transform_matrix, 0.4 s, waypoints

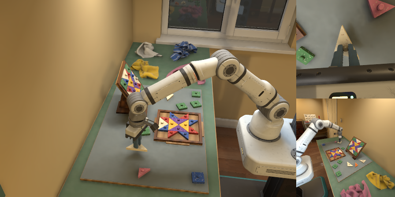R 666 257 73, 0 0 -100, 37 93 0, 11. Base. Camera 522 1093 925, 10 -81 -58, -99 -13 2
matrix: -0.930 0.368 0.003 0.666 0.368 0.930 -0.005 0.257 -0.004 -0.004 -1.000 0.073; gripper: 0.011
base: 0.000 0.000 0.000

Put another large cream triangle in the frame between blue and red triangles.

matrix: -1.000 -0.020 -0.001 0.600 -0.020 1.000 -0.004 0.205 0.001 -0.004 -1.000 0.089; gripper: 0.008
